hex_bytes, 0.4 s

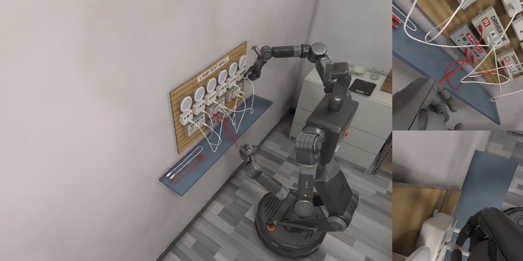R 276 969 1549, -80 52 -31, 35 82 46, 0, tips 18 36 106, 18 56 109, 6 45 63, -10 44 56, -22 42 51. L 270 1139 1092, 57 6 82, 79 -32 -53, 9, tips 18 -30 106, 17 -65 108, 6 -43 74, -10 -40 66, -21 -39 60. Base. Camera 2149, -3 68 73, 100 5 0

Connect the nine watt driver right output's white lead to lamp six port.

81A7FF80B800800800FEC8008008008047F47E78008008008008008008008008008017F7803800800800E698008008008008008008008008008008008008008008007FD8017FD
